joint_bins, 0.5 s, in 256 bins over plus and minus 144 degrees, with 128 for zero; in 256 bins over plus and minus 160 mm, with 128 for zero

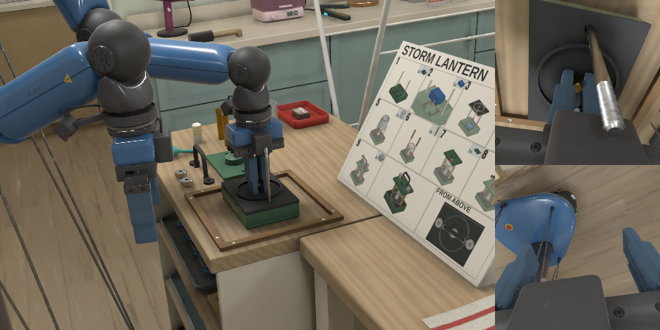R joints 27 -13 128 0 -114 -27, 312 -334 160, 1 0 -100, 0 -100 0, 94. L joints -33 22 65 0 -88 -42, 488 -53 50, 0 0 -100, -97 -25 0, 11. Torso joints 841. Base. Camera 404 -1068 539, 6 91 -40, 99 -10 -8

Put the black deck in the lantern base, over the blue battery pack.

128 128 128 128 128 128 255 128 128 127 128 128 128 81 128 128 128 128
